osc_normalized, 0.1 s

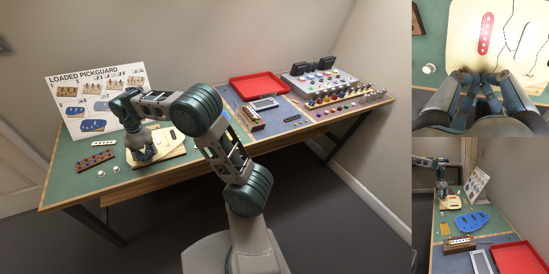R 528 290 45, 0 0 -100, -45 -89 0, 10, tips 0 -14 158, 15 0 157, 0 15 157, -14 0 158. Base. Head -13 47. Camera 18 145 648, 67 -16 -73, -23 -97 0

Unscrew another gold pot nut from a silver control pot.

[0.000, 0.000, 0.000, 0.000, 0.000, 0.000, 0.89, 0.000, 0.000, 0.000, -0.009, 0.000, 0.000, 0.000, 0.011, 0.001, -0.011, 0.000, -0.001, 0.000, 0.000, 0.000, 0.000, 0.000]
